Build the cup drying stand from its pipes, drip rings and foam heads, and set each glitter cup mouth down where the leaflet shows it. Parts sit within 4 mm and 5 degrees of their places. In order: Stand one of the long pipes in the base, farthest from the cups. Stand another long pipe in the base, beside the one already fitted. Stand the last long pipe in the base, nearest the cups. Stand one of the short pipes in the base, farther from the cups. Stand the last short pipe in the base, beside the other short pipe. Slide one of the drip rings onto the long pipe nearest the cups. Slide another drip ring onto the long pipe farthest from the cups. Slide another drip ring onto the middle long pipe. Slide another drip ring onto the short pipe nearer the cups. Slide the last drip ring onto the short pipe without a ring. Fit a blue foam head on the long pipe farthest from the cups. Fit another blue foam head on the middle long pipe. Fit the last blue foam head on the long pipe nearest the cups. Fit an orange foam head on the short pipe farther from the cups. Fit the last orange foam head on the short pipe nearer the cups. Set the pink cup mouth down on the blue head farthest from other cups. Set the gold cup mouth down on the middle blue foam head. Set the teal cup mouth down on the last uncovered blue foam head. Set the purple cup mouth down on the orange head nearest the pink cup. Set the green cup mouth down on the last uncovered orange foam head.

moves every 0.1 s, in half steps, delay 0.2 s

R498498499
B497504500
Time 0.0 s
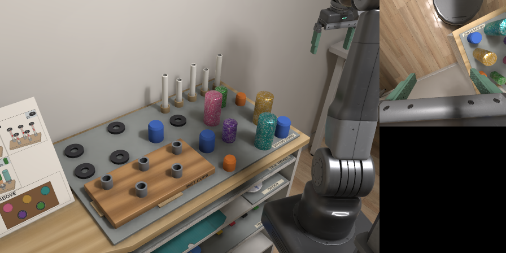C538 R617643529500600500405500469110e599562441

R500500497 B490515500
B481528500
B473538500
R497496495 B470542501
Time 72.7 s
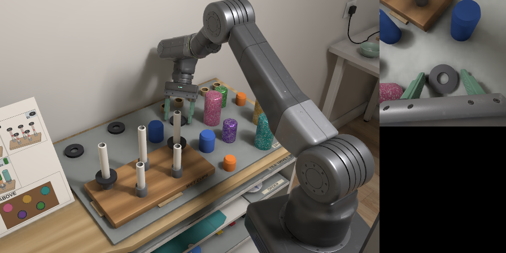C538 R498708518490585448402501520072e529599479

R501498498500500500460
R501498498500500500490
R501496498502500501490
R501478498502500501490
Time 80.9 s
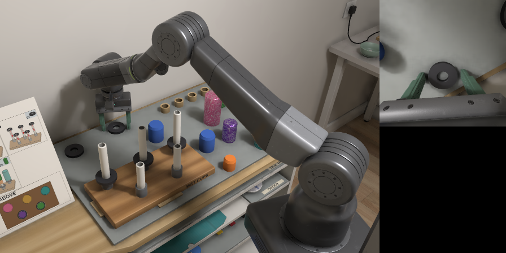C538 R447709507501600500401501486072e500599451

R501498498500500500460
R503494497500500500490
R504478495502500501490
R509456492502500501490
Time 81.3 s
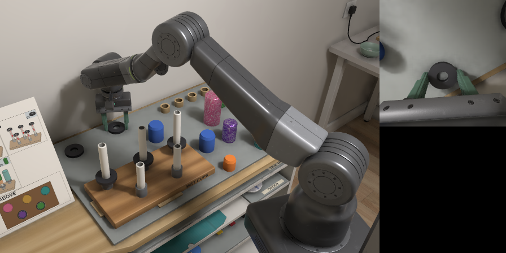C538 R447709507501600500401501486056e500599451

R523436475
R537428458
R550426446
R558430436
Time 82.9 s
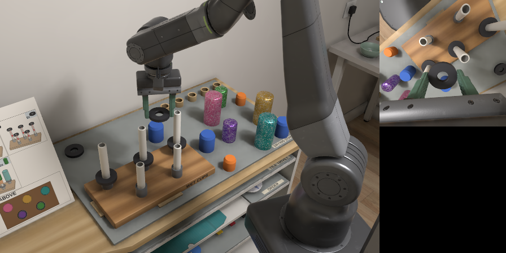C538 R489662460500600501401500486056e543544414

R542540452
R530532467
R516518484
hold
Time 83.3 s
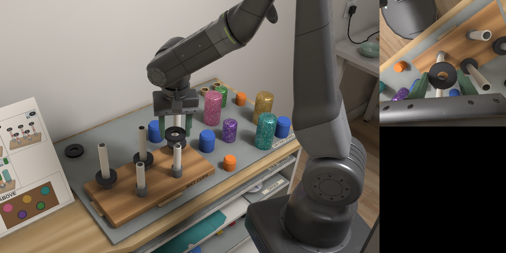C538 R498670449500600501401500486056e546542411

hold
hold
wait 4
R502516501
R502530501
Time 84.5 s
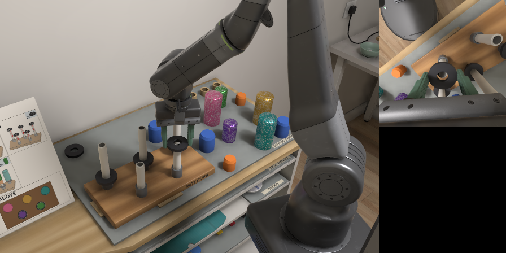C538 R498677449501600500401501486056e540545413

R501566498
R503568500
R502556501
R502536501
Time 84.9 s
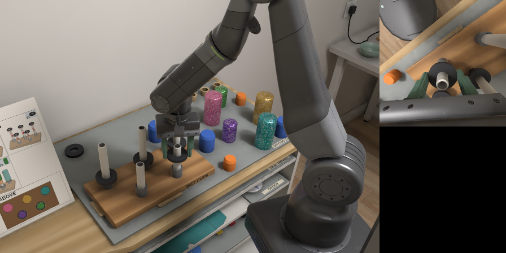C538 R498689449501600500401501486056e529551418

R503516500
R504504498
hold
hold
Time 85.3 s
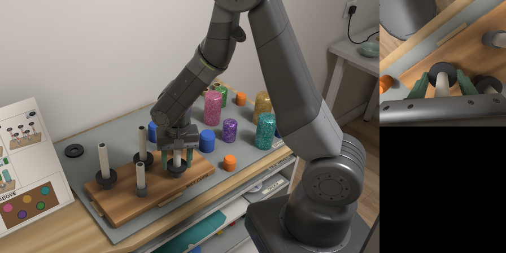C538 R498696449500600500401500486056e526554420

R501502498500500500516
hold
hold
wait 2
R503498500
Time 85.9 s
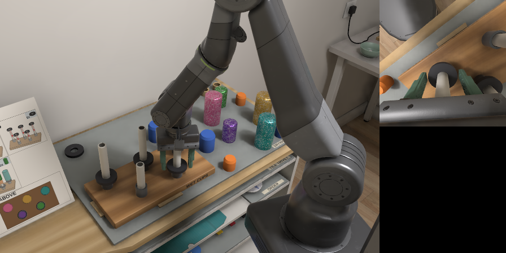C538 R498696449500600500401500486072e525554420

R503486500
R502464501
R496438502
R489412504502498501500
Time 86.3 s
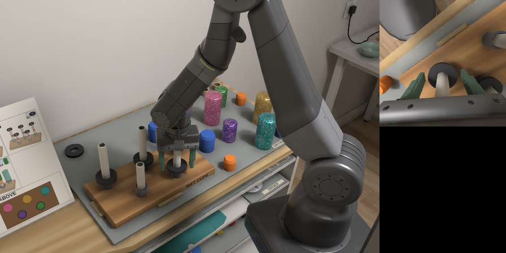C538 R498694449500600500401500486072e528552418

R482396506503498500500
R477392509504496501500
R463404516507494501500
R448426522507494501500
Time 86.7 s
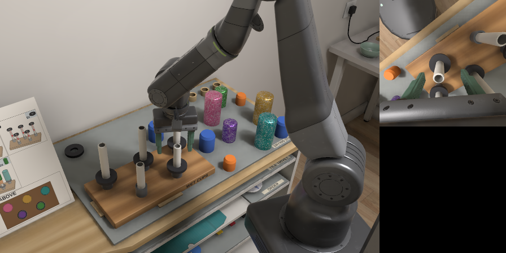C538 R495675450500600502401500485072e542544412

R427452528512492502500
R408476533513488503500
R396490538516486503500
R393494541517486504500
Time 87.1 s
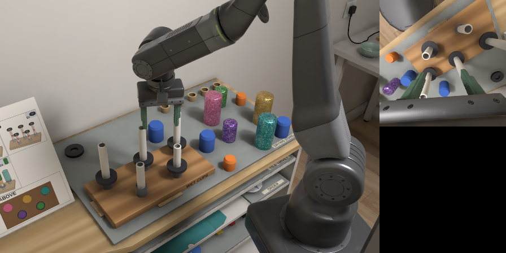C538 R482661455498600509402500479072e540544411

R392492540518486507500
R392492540516486508500
R392492540516486508500
R392492540518486507500
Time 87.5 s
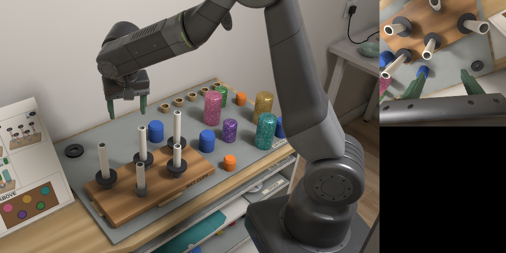C538 R458660464494598520405501469072e526552414

R392492540518486507500
R392492540516486508500
R400498536514488509500
R418508530512490507500
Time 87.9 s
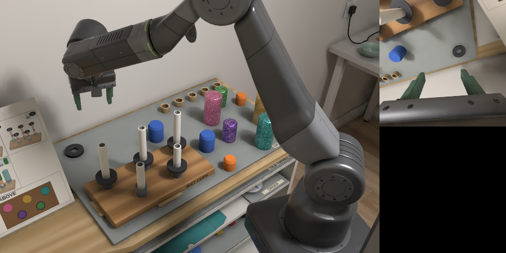C538 R434658473487594531409501460072e513562416

R441530521511492506500
R467558512506494505500
R487586503
R500602500
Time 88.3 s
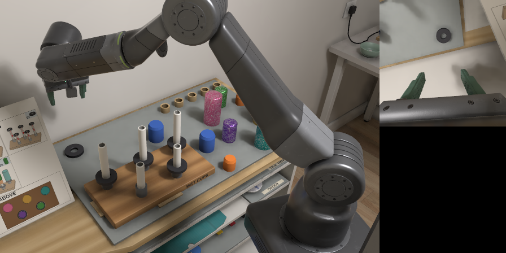C538 R418663478481591537411501454072e503572419

R503608500
R503608500
R503594500
R504572498
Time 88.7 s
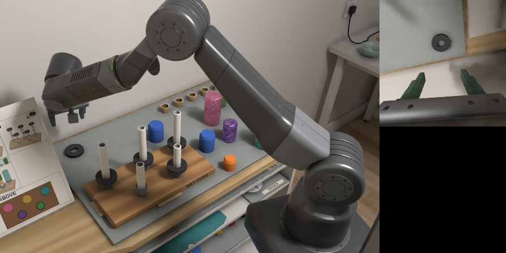C538 R417685479481591537412500453072e496582421

R504544498
R501518498
hold
hold
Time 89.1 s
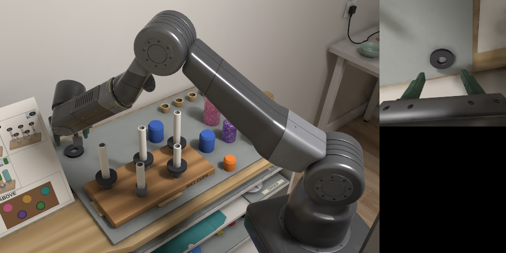C538 R417699479480591537412500453072e492588423

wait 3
R504496498
hold
R501496498
R501496498
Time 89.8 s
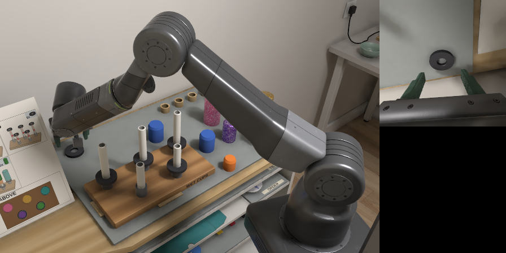C538 R417699479480591537412500453072e492588423

hold
R503502500
R503520500
R502538501
R502542501
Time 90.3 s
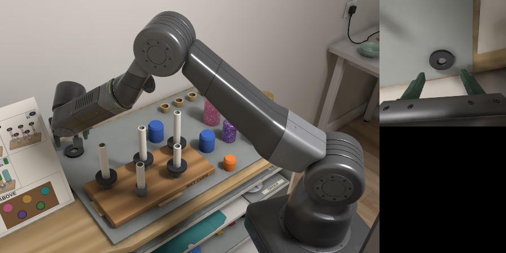C538 R417699479480591537412500453072e492589423

R503534500
R504520498
hold
hold
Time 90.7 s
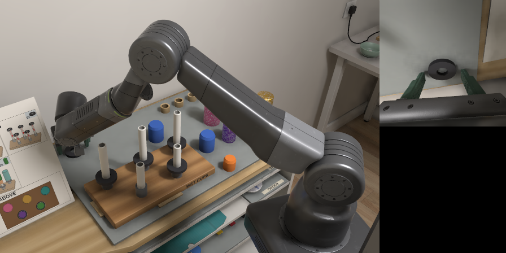C538 R417708479480591537412500453072e489594424

R503498500500500500460
R503498500500500500460
R501498498500500500460
hold
R501498498502500501460
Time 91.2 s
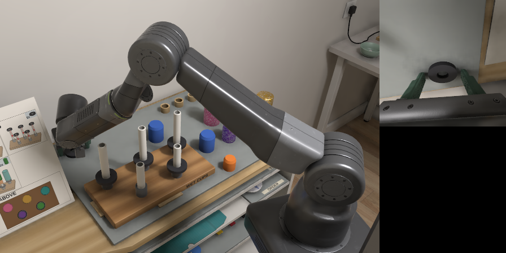C538 R417708479480591537412500453070e489594424

R503498500502500501490
R503494500500500500490
R503476500500500500490
R501450498
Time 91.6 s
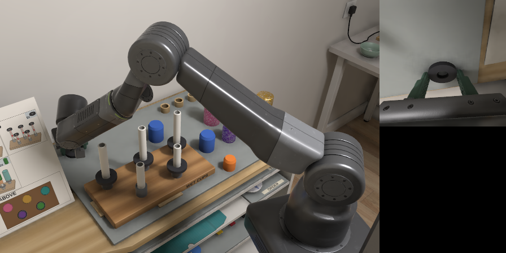C538 R417708479480590538412500453055e489594424

R501420498
R501398498
R503386500
R503382500
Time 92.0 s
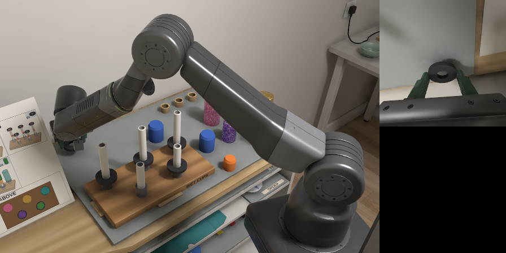C538 R417696479480590538412500453055e494585422

R501382498
R503388497
R508402494
R519422487
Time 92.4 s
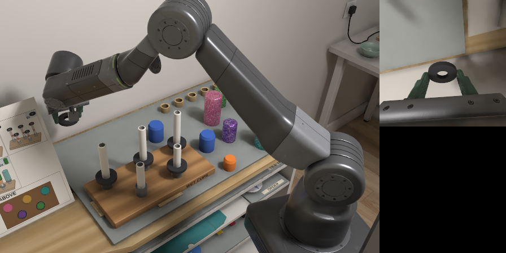C538 R417671479480590538412500453055e502573419

R538450469
R558474452
R575492438
R587502429
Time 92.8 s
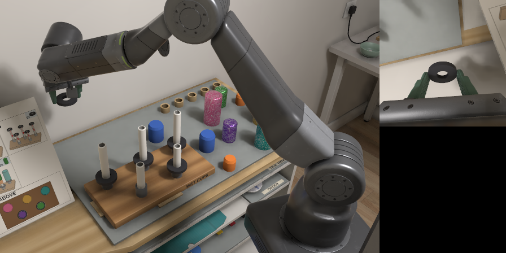C538 R423658475480590538412500453055e511563415

R590506426
R590506426
R590506426
R590506426
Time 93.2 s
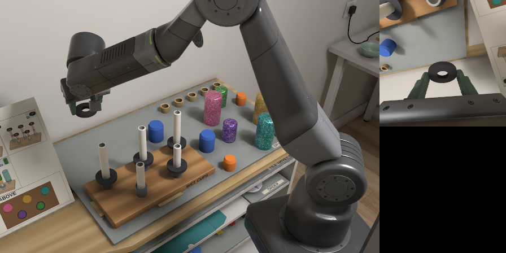C538 R440658460480590538412500453055e524552407

R590510426
R588518428
R580532434
R570544444
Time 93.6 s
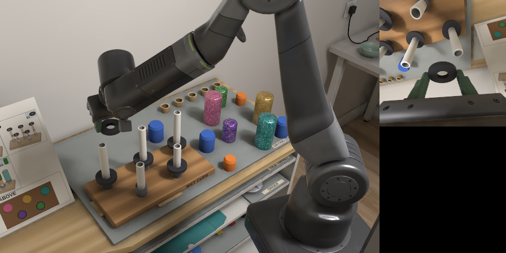C538 R459660444480590538412500453055e537545400

R554544457498500499500
R538534469
R520518485
R508506496
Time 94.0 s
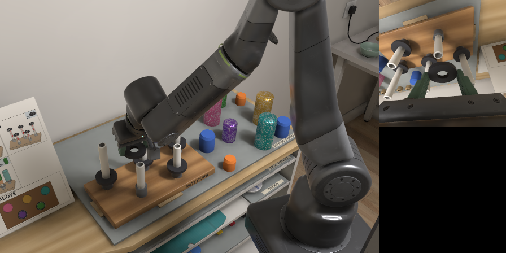C538 R473668433480590538412500453055e539544397

hold
hold
hold
hold
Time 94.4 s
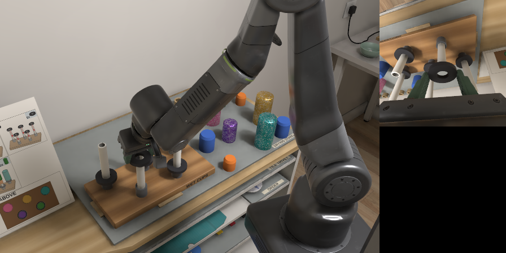C538 R474670431480591538412500453055e539544397

hold
R500500503
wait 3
R503514500
R504528501
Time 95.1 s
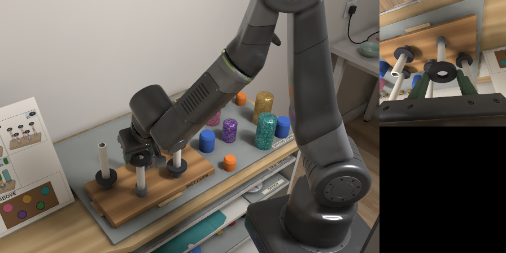C538 R474670432480591538412500453055e538544397

R502532501
R502530501
R502538501
R502552501
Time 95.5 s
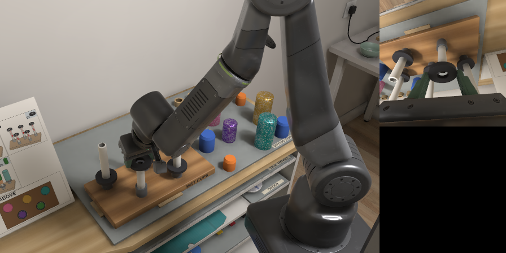C538 R474676432480591538412501453055e533547398

R502564501
R502568501
R503556500
R504538498
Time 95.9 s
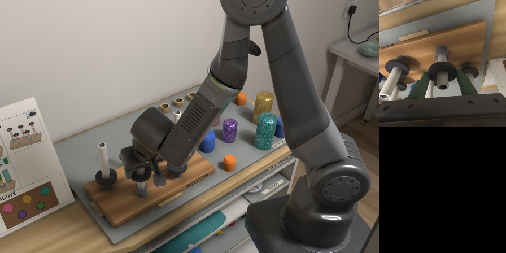C538 R474688432481590538412501453055e521554401

R503518500
hold
hold
R502502501500500500517
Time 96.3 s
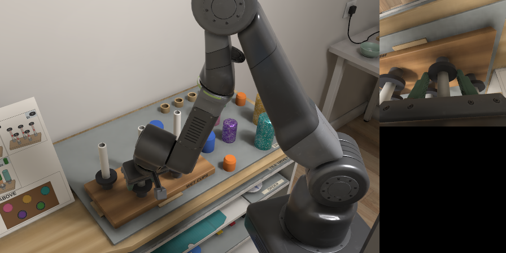C538 R474695432480591537412500453055e517557404

hold
hold
hold
hold
hold
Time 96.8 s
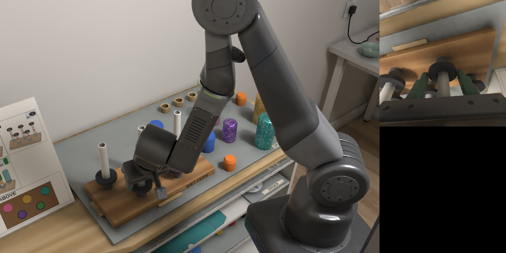C538 R474695432480591537412500453072e516557404

R503494500
R502476501
R502452501
R505424504
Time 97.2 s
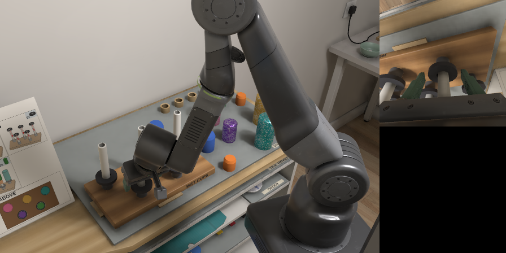C538 R474693432480591537412500453072e518556403

R509406508
R517408517497498497500
R528424529494496495492
R543448549489496494500
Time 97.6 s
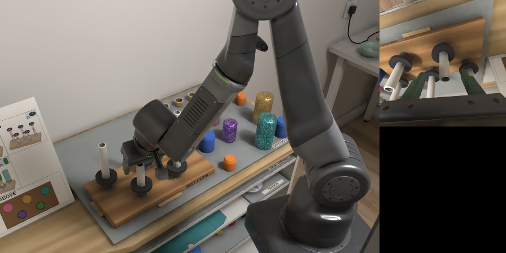C538 R476676434480591536412500452072e535546399

R560468568486494491500
R570478579485494490500
R573480581485494490500
R573480584485492490500
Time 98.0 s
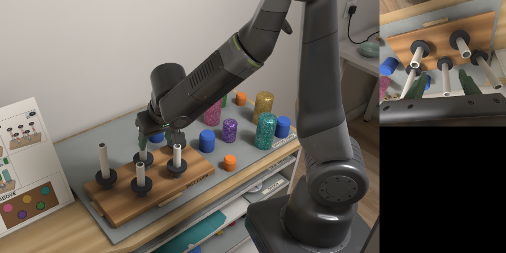C538 R487667447484595526414500449064e548541404

R575480585485492487500
R575482585485492487500
R574484583486492489500
R570496576487494487500
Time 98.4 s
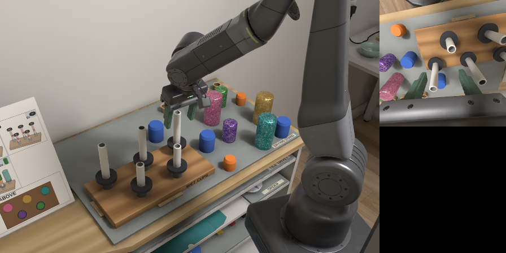C538 R502663464490599514418499443064e555540411

R563514568489496488500
R551546555492496491500
R540574543494496492500
R532590534495496493500
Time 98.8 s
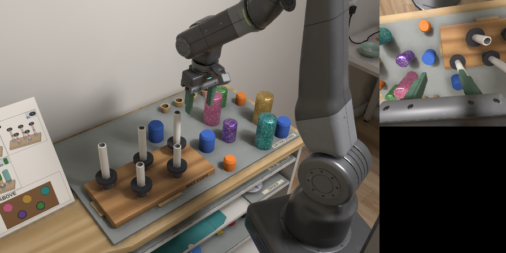C538 R515667478496600505420499440064e553542421

R527592527495498496500
R520578519497498497500
R514556511
R507528504500500497500
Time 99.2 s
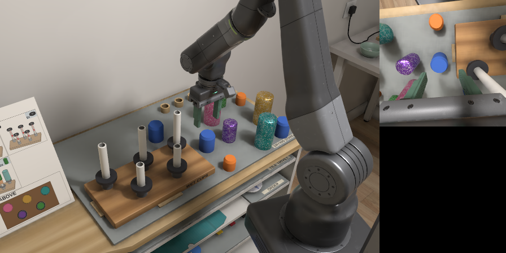C538 R521685485499600500421499438064e543551436

R506508499
hold
hold
hold
hold
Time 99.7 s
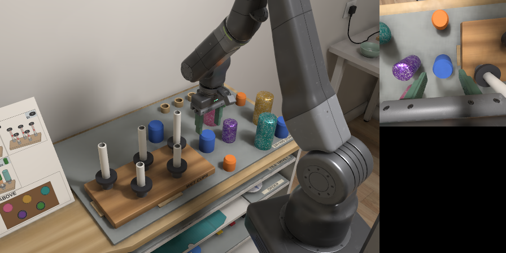C538 R521689486500600500421500438064e541553439

hold
R501498496
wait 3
R502516501
R502534501
R500552500
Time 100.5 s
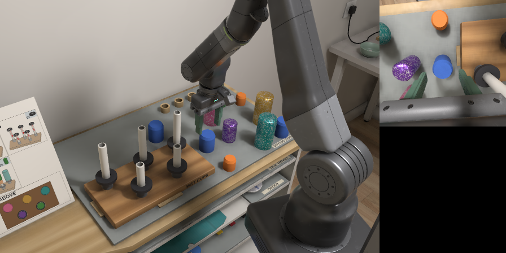C538 R521689485500600500421500438064e541553440

R501558498
R501548498
R503532500
R501516498
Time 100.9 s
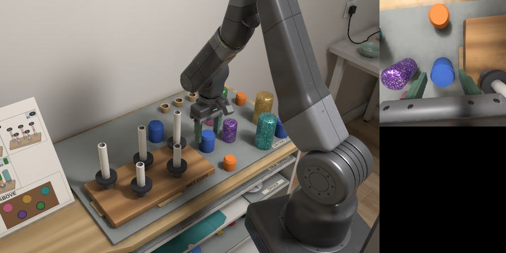C538 R521701485501600500421500438064e535560446

hold
hold
R503498500502500501483
hold
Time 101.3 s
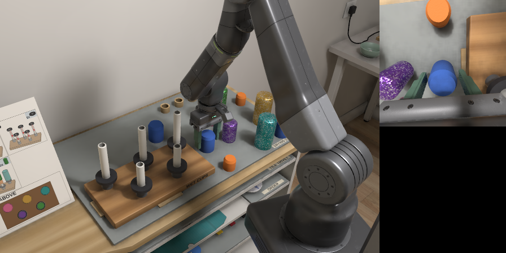C538 R521704485500600500421500438064e533561448

hold
hold
hold
hold
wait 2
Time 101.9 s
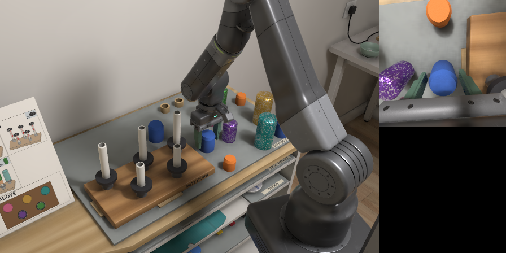C538 R521704486500600501421500438064e534561448

hold
hold
R501496498
R503478497
R500456497
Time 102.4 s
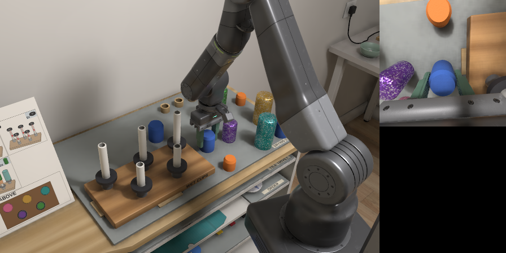C538 R521704486500600501421500438048e534561448

R497428495
R491408492
R483398489
R477398484
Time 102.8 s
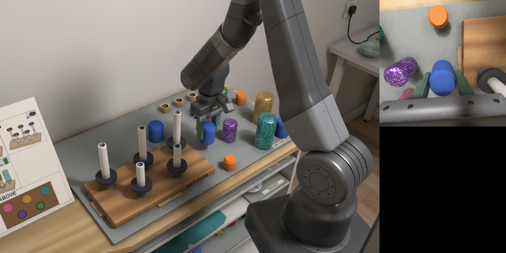C538 R520690485500600501421500438047e541553439

R473398483
R471398481
R467408478
R458422473
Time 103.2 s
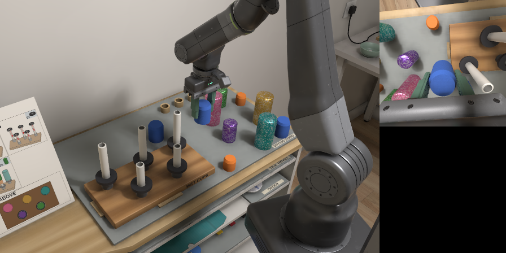C538 R514668481500600501421501438047e550544425

R440448463
R425472456
R414490450
R410496446
